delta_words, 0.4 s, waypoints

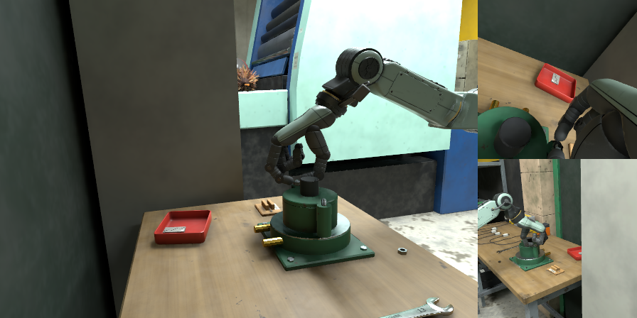R 107 197 632, -1 100 -10, -98 1 18, 5, tips 22 38 128, 25 71 131, 8 54 76, -14 51 67. Camera 1110, -1 21 98, 100 5 0

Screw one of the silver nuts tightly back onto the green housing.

R left 2 near 1 ccw 32 open 3t500498500i499504500m500498510r501498507
